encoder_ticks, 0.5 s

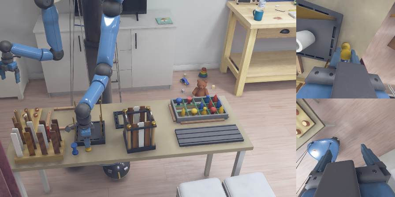R joints 40 -8 128 0 -114 -40, 312 -410 161, 8 -7 -99, 0 -100 7, 94. L joints 3 28 62 0 -90 117, 598 246 55, -1 0 -100, 87 50 -1, 32. Torso joints 736. Base. Camera 1649 875 1226, -78 -22 -59, -28 96 1
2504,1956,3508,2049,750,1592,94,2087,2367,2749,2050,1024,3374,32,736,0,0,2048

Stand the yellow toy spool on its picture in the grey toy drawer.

2504,1956,3507,2049,750,1592,94,2087,2365,2901,2050,875,3375,0,736,0,0,2048
